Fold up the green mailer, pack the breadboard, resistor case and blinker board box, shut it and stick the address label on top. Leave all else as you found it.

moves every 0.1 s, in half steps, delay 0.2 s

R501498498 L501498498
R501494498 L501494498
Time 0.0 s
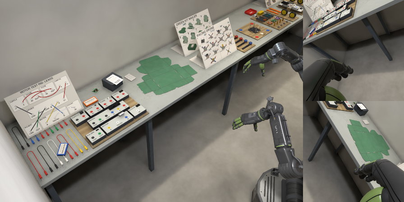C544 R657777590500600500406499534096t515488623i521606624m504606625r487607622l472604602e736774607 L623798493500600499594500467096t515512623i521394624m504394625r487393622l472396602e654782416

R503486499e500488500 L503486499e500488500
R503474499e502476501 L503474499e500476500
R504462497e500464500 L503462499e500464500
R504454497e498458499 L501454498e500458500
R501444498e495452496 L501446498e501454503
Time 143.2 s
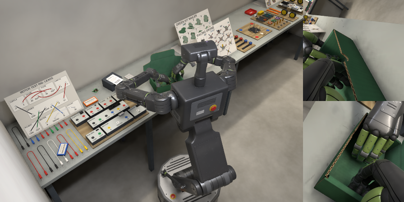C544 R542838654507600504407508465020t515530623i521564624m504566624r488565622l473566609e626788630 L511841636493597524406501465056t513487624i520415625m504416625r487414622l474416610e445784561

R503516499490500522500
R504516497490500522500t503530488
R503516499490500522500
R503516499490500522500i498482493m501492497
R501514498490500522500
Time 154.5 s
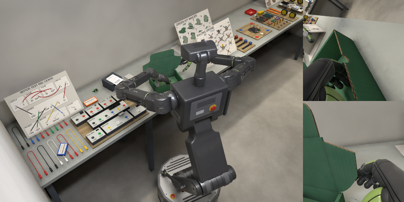C544 R548819670430570483464486592069t515504625i521589626m504589626r487590621l472591609e655780617 L510841636493597524406502465058t513489624i520418625m504416625r487414622l474416610e445784560

R498500499
R494498495
R493496488
R498496481
R506498474
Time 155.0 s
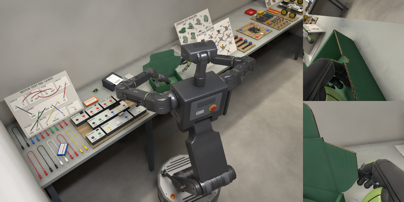C544 R548819670430570484465486593069t515504625i521589626m504589626r487590621l472591609e655780617 L510841636493597524406502465058t513489624i520418625m504416625r487414622l474416610e445784560

R506498469
R503498466
R497498465
R490498464i501496500
R481498465i501493500
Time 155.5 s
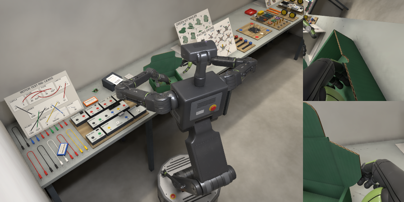C544 R549819664430570484465486593071t515504625i520593625m504589626r487590621l472591609e658781615 L510841636493597524406502465058t513489624i520418625m504416625r487414622l474416610e445784560

R472498465i502492500
R464498468502502501500
R458500471500510500500i502493501
R450500474500518500500i503493501
R447498481500524500500
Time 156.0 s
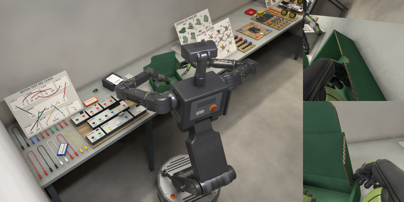C544 R545819656430570486467486593071t515504625i520592625m504589626r487590621l472591609e658784614 L510841636493597524406502465058t513490624i520418625m504416625r487414622l474416610e444784560

R447498495500528500500
R449498505500530500500i501500500
R455500512501528498500i501502500
R461500517501524498500i500504500
R472498518500516500500i500505500e457514515
